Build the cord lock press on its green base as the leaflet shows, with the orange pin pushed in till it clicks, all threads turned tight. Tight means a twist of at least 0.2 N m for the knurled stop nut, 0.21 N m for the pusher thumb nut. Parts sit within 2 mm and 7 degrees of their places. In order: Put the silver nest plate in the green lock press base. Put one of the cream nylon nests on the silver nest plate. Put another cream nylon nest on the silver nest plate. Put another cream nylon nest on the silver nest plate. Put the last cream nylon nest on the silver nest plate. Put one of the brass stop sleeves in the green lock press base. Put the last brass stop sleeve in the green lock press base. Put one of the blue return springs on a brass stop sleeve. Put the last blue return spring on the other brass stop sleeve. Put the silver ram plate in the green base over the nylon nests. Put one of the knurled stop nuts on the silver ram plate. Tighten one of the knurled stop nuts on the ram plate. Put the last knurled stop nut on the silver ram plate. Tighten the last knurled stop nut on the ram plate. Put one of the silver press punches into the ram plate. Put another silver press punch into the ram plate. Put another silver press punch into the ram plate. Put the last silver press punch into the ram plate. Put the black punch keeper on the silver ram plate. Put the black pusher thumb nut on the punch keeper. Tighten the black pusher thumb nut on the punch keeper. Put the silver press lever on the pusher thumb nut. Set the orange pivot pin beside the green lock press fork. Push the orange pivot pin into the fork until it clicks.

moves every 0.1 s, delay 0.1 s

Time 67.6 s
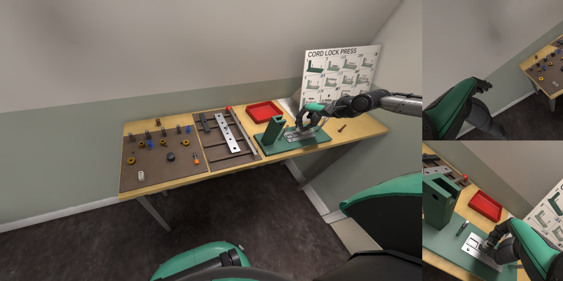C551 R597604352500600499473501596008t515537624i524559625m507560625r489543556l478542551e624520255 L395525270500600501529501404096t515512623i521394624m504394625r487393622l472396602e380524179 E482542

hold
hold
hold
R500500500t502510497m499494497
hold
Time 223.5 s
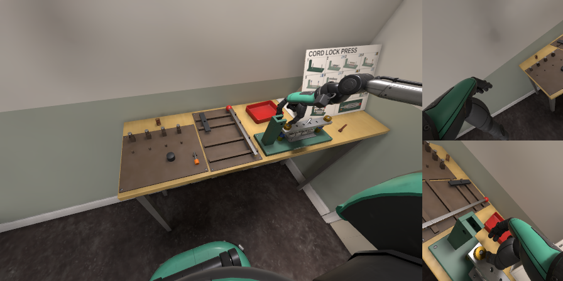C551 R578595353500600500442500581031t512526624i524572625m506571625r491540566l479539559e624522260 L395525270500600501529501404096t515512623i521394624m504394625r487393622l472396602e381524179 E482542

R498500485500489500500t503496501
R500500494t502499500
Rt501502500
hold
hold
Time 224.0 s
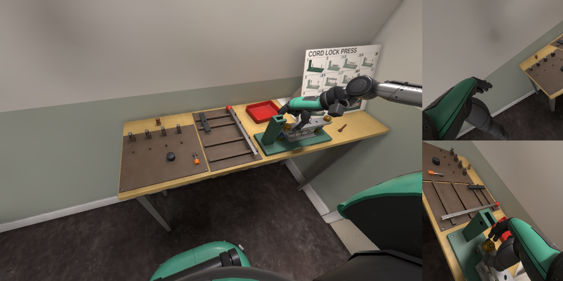C551 R578595347500600500430500571036t515520625i524572625m506571625r491540566l479539559e624520257 L395525270500600501529501404096t515512623i521394624m504394625r487393622l472396602e381524179 E482542

hold
Rt500504500i500497500m500497500
Rt500506500i500495500m500495500
Rt500506500i500495500m500495500
Rt500506500i500495500m500495500
Rt500501500i500495500m500495500
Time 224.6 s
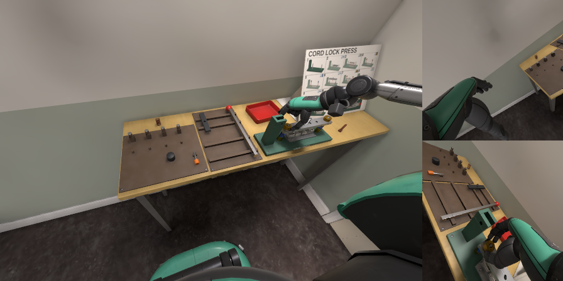C551 R578595347500600500430500571025t515527625i524567625m506567625r491540566l479539559e624520257 L395525270500600501529501404096t515512623i521394624m504394625r487393622l472396602e381524179 E482542

Ri500495500m500495500
Ri500499500m500495500
Rt500507498i499497499m500498499
R500500499t501518495i499493498m499495497r499500498l500500498
Rt502523493i499490497m499493496r500500497
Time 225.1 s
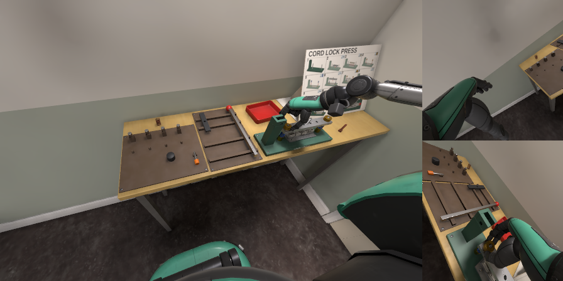C551 R578595347500600500430500571020t515528625i524563626m506562625r490540566l479539559e624520257 L395525270500600501529501404096t515512623i521394624m504394625r487393622l472396602e381524179 E482542

R500499500500501500500t502521494m500492497r500500497l501500497
R500499500500508500500i498490497m500492497r500500497
R500500500500515500500r500500497l501501498
R500500500500518500500t503520494m499491496r500500497l500500498
R500500500500518500500
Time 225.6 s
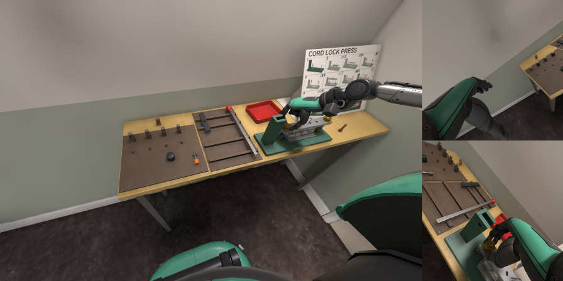C551 R578595347500600500441500580018t513530624i524562625m506562625r490540561l479540555e624518256 L395525270500600501529501404096t515512623i521394624m504394625r487393622l472396602e381524179 E482542

R500500500500519500500t505520494r500501497l500500498
R500500500500519500500
R500499500500519500500
R500499500500519500500r499501498l500501498
R500500500500519500500
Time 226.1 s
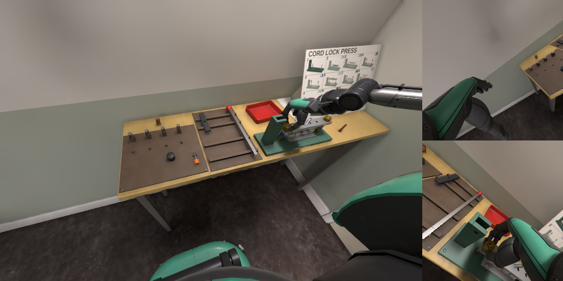C551 R578595347500600500470500595018t513530624i524563626m506562625r490541558l479540553e623514255 L395525270500600501529501404096t515512623i521394624m504394625r487393622l472396602e381524179 E482542

R500500500500519500500t505521493i498489496r500501499
R500500500500519500500t506524492i498488496m500489496r500502499l500501499
R500500500500519500500t507526490i498487495m500488494
R500499500500519500500t508527490i498487495m500487494
R500499500500519500500
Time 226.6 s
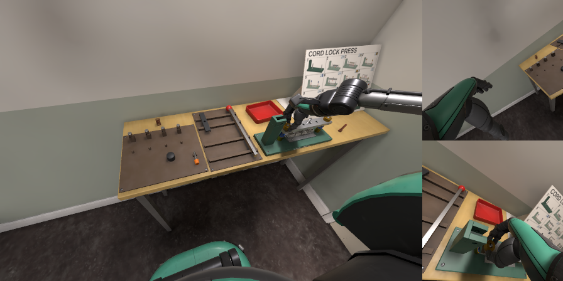C551 R578595347500600500503500600017t512530624i524562625m506562625r490543555l478542551e624515257 L395525270500600501529501404096t515512623i521394624m504394625r487393622l472396602e381524179 E482542

R500499500500520500500
R499499500500518500500
R500499500500511500500
Rt511527490
R500499500500501500500
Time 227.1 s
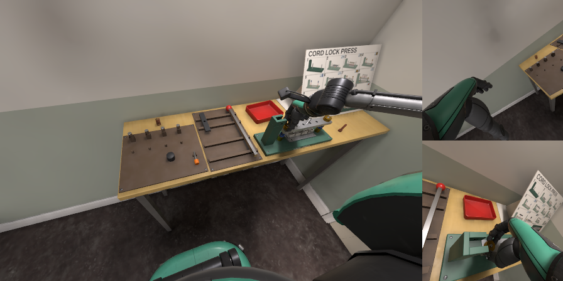C551 R578595347500600500529500596016t511530624i525561625m507562625r490543555l478542551e623520260 L395525270500600501529501404096t515512623i521394624m504394625r487393622l472396602e380524179 E482542

Rt512527489
Rt510521493i497490497m499490496
Rt503507499i499497499m500497499
Rt500499500i500501500m500501500
Rt500499500m500501500
Rt501499500i500502500m500502500
Rt501498500i500502500m500502500
Rt502495500i500506500m500506500r500499501l500499501
Rt503492500i500508500m500508500r500499502
Rt503495500r500499505l501498505
Rt503498500i499503500r500499504l501499504
